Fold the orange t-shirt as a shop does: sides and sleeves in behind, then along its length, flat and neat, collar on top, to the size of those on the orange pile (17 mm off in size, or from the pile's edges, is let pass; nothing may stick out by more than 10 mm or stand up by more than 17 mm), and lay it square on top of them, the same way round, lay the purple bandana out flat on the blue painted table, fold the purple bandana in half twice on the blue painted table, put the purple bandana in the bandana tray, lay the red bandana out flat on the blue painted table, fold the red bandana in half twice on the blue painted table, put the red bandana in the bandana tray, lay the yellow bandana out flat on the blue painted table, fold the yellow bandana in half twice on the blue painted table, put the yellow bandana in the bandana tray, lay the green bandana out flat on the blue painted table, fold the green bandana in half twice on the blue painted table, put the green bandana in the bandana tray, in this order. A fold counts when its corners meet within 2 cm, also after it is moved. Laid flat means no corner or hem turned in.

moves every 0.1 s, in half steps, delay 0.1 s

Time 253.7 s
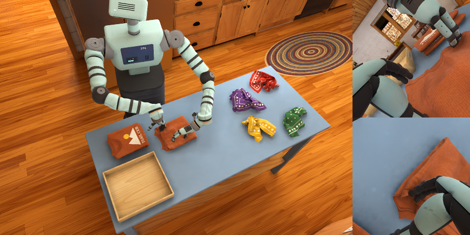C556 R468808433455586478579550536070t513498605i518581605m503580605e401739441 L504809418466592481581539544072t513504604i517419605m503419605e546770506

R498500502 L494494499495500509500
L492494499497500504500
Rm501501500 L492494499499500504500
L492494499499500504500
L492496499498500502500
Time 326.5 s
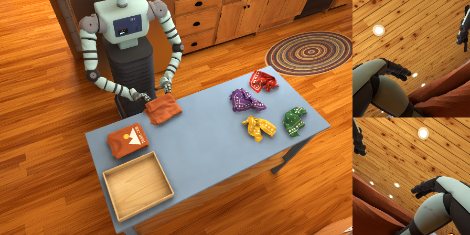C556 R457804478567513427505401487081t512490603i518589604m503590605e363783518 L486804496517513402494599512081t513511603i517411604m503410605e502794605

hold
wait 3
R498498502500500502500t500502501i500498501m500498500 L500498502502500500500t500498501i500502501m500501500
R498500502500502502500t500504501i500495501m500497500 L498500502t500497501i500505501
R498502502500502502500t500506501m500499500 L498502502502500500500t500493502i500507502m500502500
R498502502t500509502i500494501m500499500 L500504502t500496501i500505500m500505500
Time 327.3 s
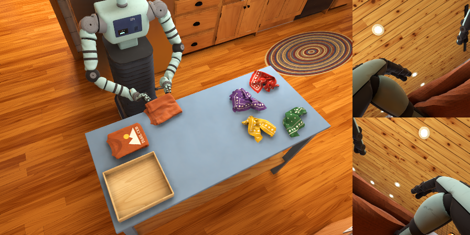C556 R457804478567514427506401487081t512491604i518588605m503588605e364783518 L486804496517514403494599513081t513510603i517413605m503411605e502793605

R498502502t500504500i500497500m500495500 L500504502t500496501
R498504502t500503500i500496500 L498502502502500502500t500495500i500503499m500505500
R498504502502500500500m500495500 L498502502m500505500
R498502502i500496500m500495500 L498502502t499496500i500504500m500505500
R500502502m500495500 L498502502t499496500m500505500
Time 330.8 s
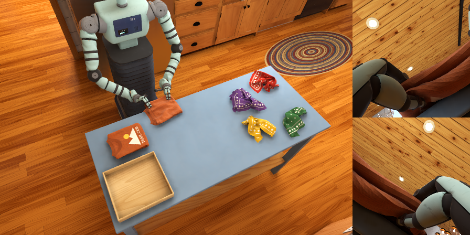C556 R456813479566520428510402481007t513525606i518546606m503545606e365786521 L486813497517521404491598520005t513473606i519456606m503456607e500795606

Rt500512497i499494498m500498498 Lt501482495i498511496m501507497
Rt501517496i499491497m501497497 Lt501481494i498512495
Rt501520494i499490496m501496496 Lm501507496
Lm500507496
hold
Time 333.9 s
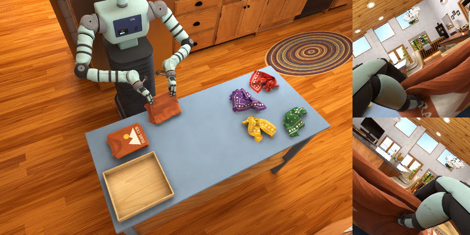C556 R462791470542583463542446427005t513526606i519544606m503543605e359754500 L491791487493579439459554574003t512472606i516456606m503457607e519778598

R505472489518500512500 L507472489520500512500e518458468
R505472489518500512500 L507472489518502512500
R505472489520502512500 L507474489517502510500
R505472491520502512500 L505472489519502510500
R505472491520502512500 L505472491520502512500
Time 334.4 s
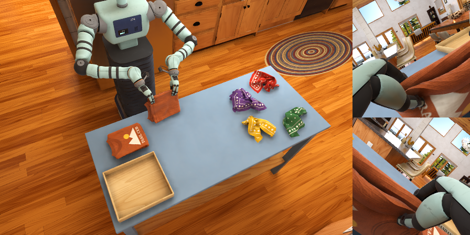C556 R463784467532592479546465418005t513526606i519544606m503543605e364743496 L493785484483587454455535582003t512472606i516456606m503457606e523767590

R503470490522502511500 L505470491522500513500
R503468490522502511500 L507468489524500513500
R505468489524502513500 L507468489524502513500
R505468489524502513500 L505468489524502513500
R505468491524500513500 L505468489522502513500
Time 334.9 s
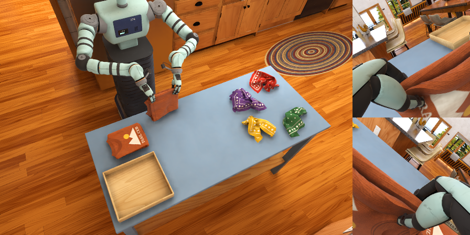C556 R464778465522597496547485413005t513526606i519544606m503543605e370733495 L495778482473592471453514587003t512472606i516456606m503457606e525756581

R503470492522502513500 L505470491522502511500
R503472494520502512500 L503472494522502511500
R503476494519500510500 L503476494520502512500
R501478494517502510500 L503478494515500508500
R501480496513502508500 L501482496513500506500
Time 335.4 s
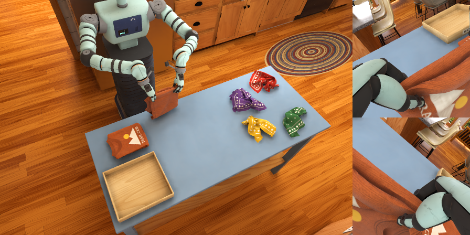C556 R466770462510598518547512412005t512526606i519544606m503543605e378726496 L496771479461592493455487589003t512472606i516456606m503457606e522746573

R500486500509500505500 L500486498509500505500
R498490502504500503500 L500488500504500503500
R498494502
hold
hold
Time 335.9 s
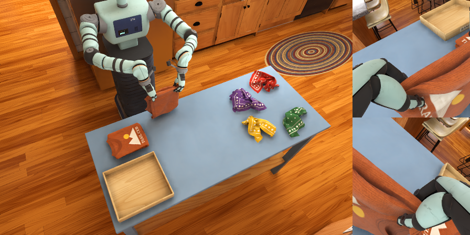C556 R466767461505596526545521413005t512526606i519544606m503543605e383724497 L496768478457590500456479587003t512472606i516456606m503457606e520742570

hold
hold
hold
R498496502
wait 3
R498494502 L500494500
R500492500 L500492498500502498500
R500488498498502498500 L500488498498502498500
R500486498494502497500 L501484496494502497500
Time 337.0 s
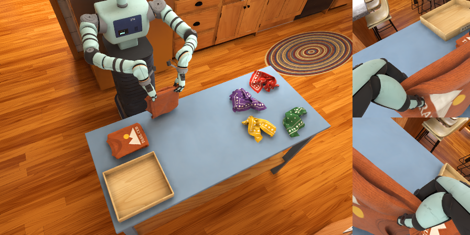C556 R466767461505597526545521413005t512526606i519544606m503543605e383724497 L497768477457590500456479588003t512472606i516456606m503457606e520742569

R501482496494502497500 L503482494494502497500
R501480496494502497500 L503480492494502497500
R501480496494502497500 L503480492494502497500
R501482496494502497500 L503482492494502497500
R501484496494502497500e502490502 L501482494494502497500
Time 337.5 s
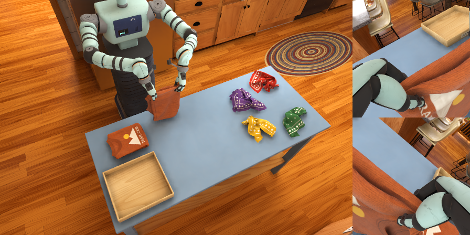C556 R467763459508598520544514411005t512526606i519544606m503543605e383722497 L498764475460591496458485589003t512472606i516456606m503457606e520740569

R501484496496502497500 L501484494494502497500
R500486498496502497500 L501488496496502497500
R498490500 L500490500
hold
L498496502
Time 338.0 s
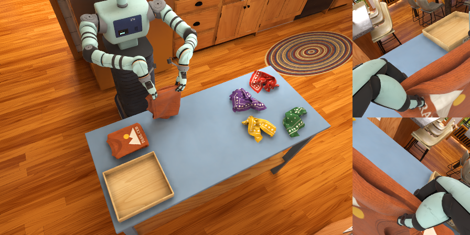C556 R468760458511598515543509410005t512526606i519544606m503543605e382720497 L499761473462592493459490591003t512472606i516456606m503457606e519739568

hold
hold
hold
hold
hold
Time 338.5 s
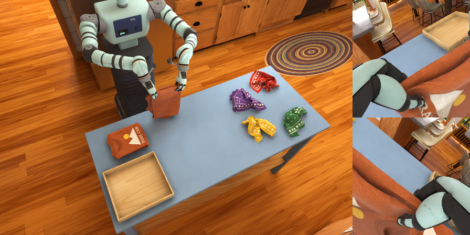C556 R468760458511598515543509410005t512526606i519544606m503543605e382720497 L499761473462592493459490591003t512472606i516456606m503457606e519739568

hold
hold
hold
L496496502 B503500500
B512500500
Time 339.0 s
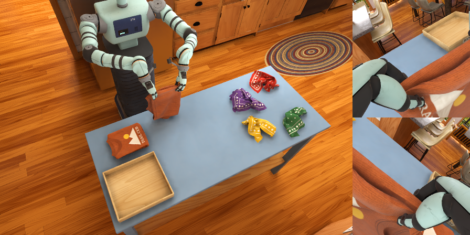C556 R468760458511598515543509410005t512526606i519544606m503543605e382720497 L499761473462592493459490591003t512472606i516456606m503457606e519739568

B525500500
B536500501
R505506489 L507506489 B545500501
B549500500
B549500500
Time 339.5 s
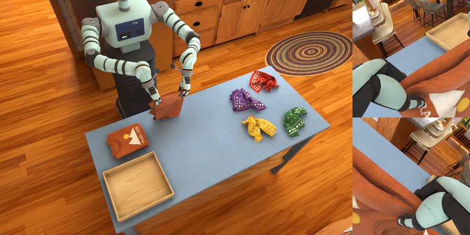C556 R475760444511598515543509410005t512526606i519544606m503543605e390720484 L505761460462592492459490591003t512472606i516456606m503457606e525739554

B545500501
B537500501
B526500500
B513500500
hold
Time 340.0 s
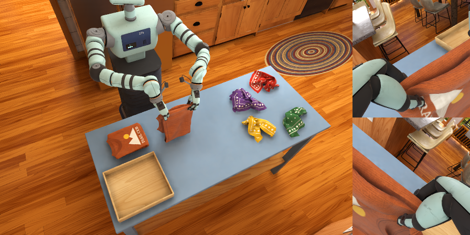C556 R485760423511598516543509410005t512526606i519544606m503543605e398720463 L516761439462592493459490590003t512472606i516456606m503457606e536739535

hold
hold
hold
hold
hold
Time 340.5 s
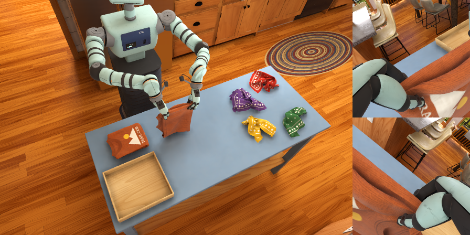C556 R485759424511598515543509410005t512526606i519544606m503543605e399720463 L516760440462592492459491591003t512472606i516456606m503457606e536739534

hold
hold
hold
hold
hold
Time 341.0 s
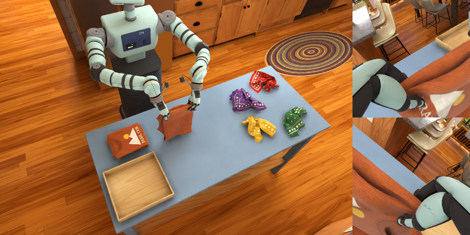C556 R485760424511598515543509410005t512526606i519544606m503543605e399720463 L516761439462592492459490590003t512472606i516456606m503457606e536739534

hold
R498498500 L500498500
R498500500498500498500 L500500498498500498500
R500502496496500499500 L500502496496500499500
R501504494496500499500 L500504496496500499500
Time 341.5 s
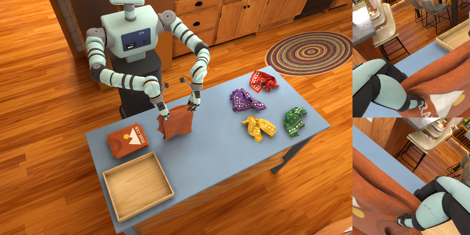C556 R485760423512598515543508410005t512526606i519544606m503543605e399720463 L516761438463592492458491591003t512472606i516456606m503457606e536739534

R501506494494500497500 L501506494494500497500
R501508492492500497500 L503508492491500495500
R501510492494500497500 L501510492492500497500
R499512494493500495500 L501512494492500497500
R500512496491500495500 L500512496492500497500
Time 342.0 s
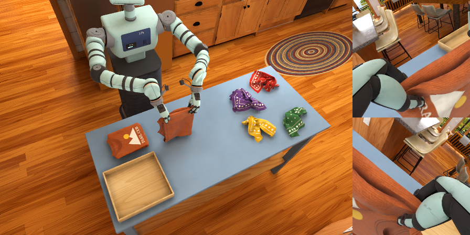C556 R486763420514599509543502410005t512526606i519544606m503543605e399722463 L517764436465593486459498591003t512472606i516456606m503457606e535742534

R498512498492500497500 L498512498491500495500
R497514504494500497500 L498512502493500495500
R497514506493500495500 L497514506494500497500
R495516511491500495500 L495516511492500497500
R492518515492500497500 L492518515492500497500
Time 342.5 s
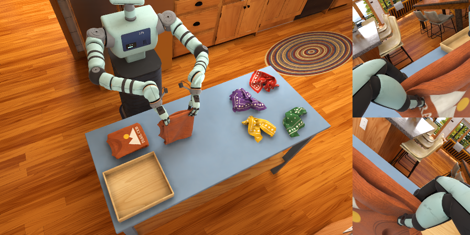C556 R486768420518598502543494410005t512526606i519544606m503543605e396726462 L517769435468593480459506591003t512472606i516456606m503457606e536746536

R490520519494500497500 L490518519492500497500
R491520521493500495500 L488520520492500497500
R489522522491500495500 L489522522492500497500
R487524524492500497500 L489524524493500495500
R487524526492500497500 L487524526493500495500
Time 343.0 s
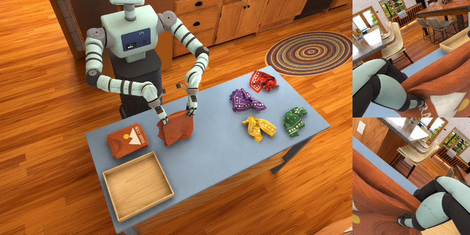C556 R484774424522597494542485411005t512526606i519544606m503544606e391730461 L515775439471592472459514590003t512472606i516456606m503457606e539754543

R487524526491500495500 L487524526491500495500
R485524526491500495500 L487524526492500497500
R485524526492500497500 L487522524492500497500
R487524526494500497500 L487522524491500495500
R489522524493500495500e490518501 L489522524491500495500
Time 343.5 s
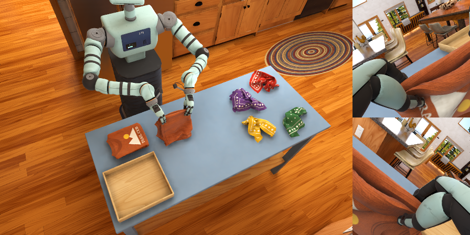C556 R481781430525596486542476412005t512527606i519545606m503544606e385736461 L512782445475590465460523588003t512472606i516456606m503457606e540762550

R489520522491500495500 L489522522492500497500
R489522522492500497500 L489522522492500497500
R489522524492500497500 L489522524491500495500
R487522524491500495500 L487522524491500495500
R487522524491500495500 L487522524491500495500
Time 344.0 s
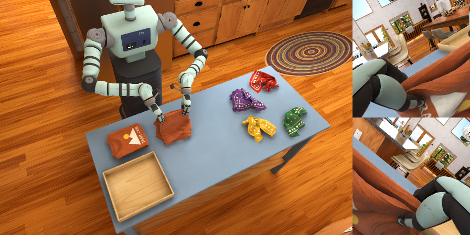C556 R478788436529593479541468414005t512527606i519545606m503544606e382742461 L509789451479588458461532586003t512472606i516456606m503457607e539770557

R487524524491500495500 L487522524492500497500
R487524524491500495500 L489522524492500497500
R487522524489500495500 L487522524491500495500
R489520524490500497500e495524509 L487522524491500495500
R489520524492500497500e497520508 L489520522491500495500
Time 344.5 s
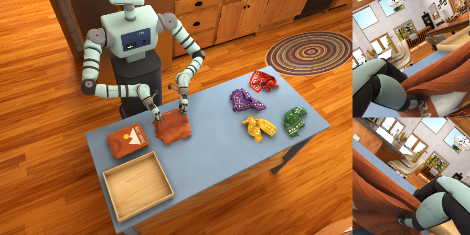C556 R475795441533590472539460417005t512527605i519545606m503544606e378750464 L507795456482585451462540583003t512472606i516456606m503457607e536778565

R489520524493500495500e495524509 L489518522491500495500
R489518524493500495500 L489518522492500497500
R489516522494500497500 L490516519494500497500
R490514519494500497500 L490514519494500497500
R490514519494500497500 L490514519494500497500
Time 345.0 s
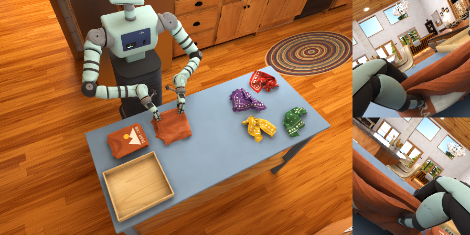C556 R472801448536586465537452421005t512527605i519545606m503544606e376757466 L504802462486582444464548580003t512472606i516456606m503457607e533784572

R490512519494500497500 L490512519494500497500
R490512519494500497500 L488512520e494510519
R488512520494500499500 L488512520496500499500
R490510519494500499500 L490510519494500497500
R490510519496500497500e497512506 L490510519494500497500
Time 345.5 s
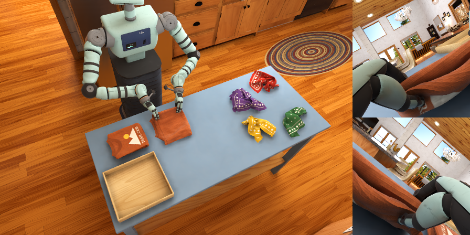C556 R470805452538583460536446424005t512527605i519545606m503544606e375763469 L501806467488579440465553577003t512472606i516456606m503457607e530789579

R490508519496500497500 L492508517
R492508517496500499500 L492508517496500499500
R494508513496500499500 L492508515496500499500
R493506511 L493504511496500499500
R495502509498500498500 L495502509
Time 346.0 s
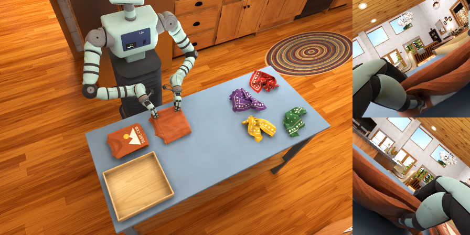C556 R468808457540580456535442426005t512527605i519545606m503544606e373767471 L499809471489577437466557575003t512472606i516456606m503457607e526792584

R497500506 L497500506
hold
hold
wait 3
R500496500 L500498500
hold
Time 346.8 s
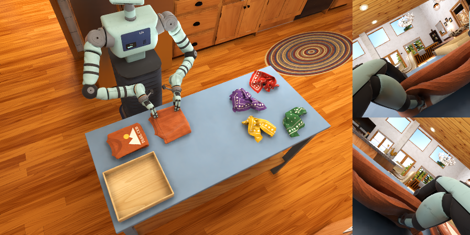C556 R467809458541580456535442427005t512527605i519545606m503544606e373768472 L498810472490576436466558574003t512472606i516456606m503457607e525793586

hold
hold
R498500500t501514496i498493497m500497498 Lt501486496i501509497m500504498
R498502500t500501499i499506500m500509500 L498498500t501499499i502495501m500491500
R498504502t500486500i499523501m500521500 L498500500t500515499i502482500m500480500
R498504502t500480499i500522499m500524500 L500502502t500520499i500478500m501478500
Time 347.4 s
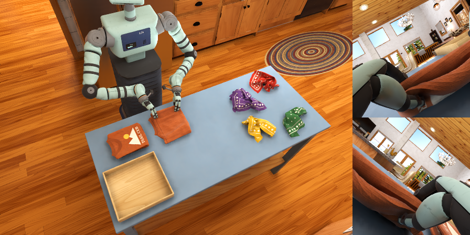C556 R467810457541580456535442427006t512528605i518547606m503546606e373768472 L499810472490576436466558574005t513472606i517455606m503455607e525793586

R498504502t501479499i499519498m500519499 L500502502t500521499i500480499m501483499
R498502502t500489499i500509498 L498500502500500498500t500511499i500486498m500488498
L498498500i500493499
Ri500501500 L500496500
R500496500 Li500499500
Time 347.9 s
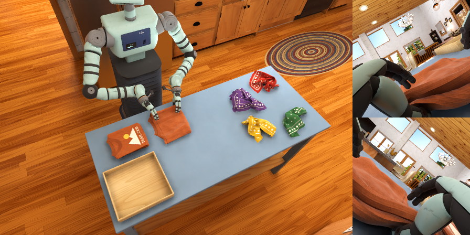C556 R467811458541580455535441427051t513507604i518571605m503571605e373769472 L499811472490576436467558574049t513492604i518430605m503431605e525793586

R500494498t500501500 L500494500
R500494498 L500492498
R502492498 L500492498
L500492498
R500492500 L502492498
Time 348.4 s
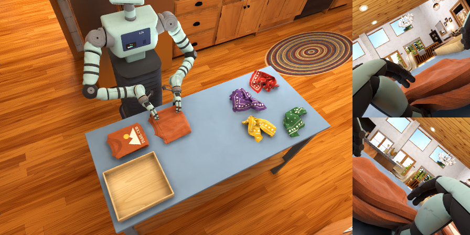C556 R468810457541580456535441427050t512508604i518571605m503571605e373768472 L499810471490576436467558574051t513492604i518429605m503429605e525793585

R500492500
R500494498 L500494500
hold
hold
R497496506e504496498 L497496504
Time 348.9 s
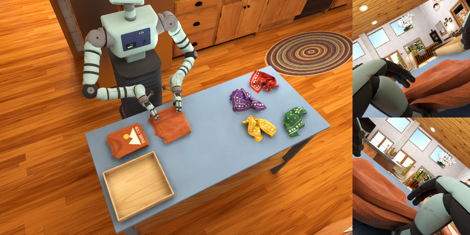C556 R468809456541580456535441427050t512508604i518571605m503571605e373768472 L499809471490576436467558574051t513493604i518429605m503429605e526793584

R495496511 L495496511
R492496517 L492498517
R487498524 L487498524
R485498528 L483498528
R484498532 L484498532e499502522
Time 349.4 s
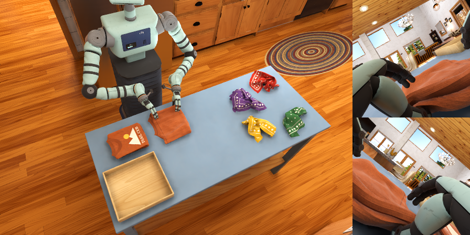C556 R466809459541580456535441427050t512508604i518571605m503571605e372768472 L498809474490576436467558574051t513492604i518429605m503429605e525793587

R484498534 L484498532
R484500532e493510509 L484498532
R486498530 L486500530
R487498526 L487498526
R490500519 L490498519
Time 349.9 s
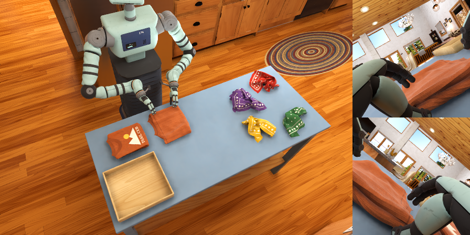C556 R462809468541580455535441427050t512508604i518571605m503571605e369772475 L493809482490576436467558574051t513492604i518429605m503429605e523794594

R494498513 L494500513
hold
hold
L498496500
hold
hold
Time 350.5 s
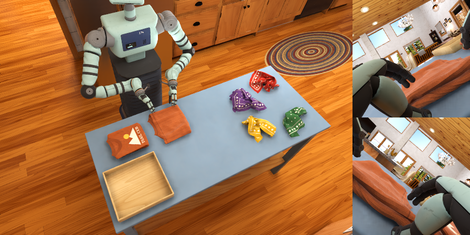C556 R461810471541580456535441427050t512508604i518571605m503571605e368774476 L492810485490576436467558574051t513492604i518429605m503429605e522795597

R496494502 L500492502
R495488505 L500484502
R493482505 L498476502
R491478505 L498468502
R489478505e493492495 L498466502
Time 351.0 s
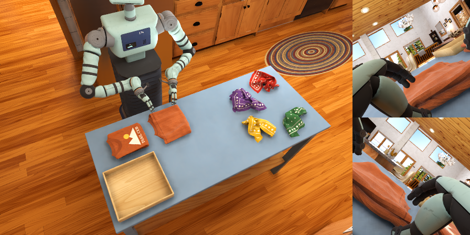C556 R460807471541580456535442427050t512508604i518571605m503571605e367773476 L492806485490576436467558574051t513492604i518429605m503429605e523794596

R489480505e495490495 L498468502
R490484503 L500472500
R492488501 L500478500
R494492499498498500500 L500484500502502500500
R494494499498496502500 L500486498504504498500e522486485
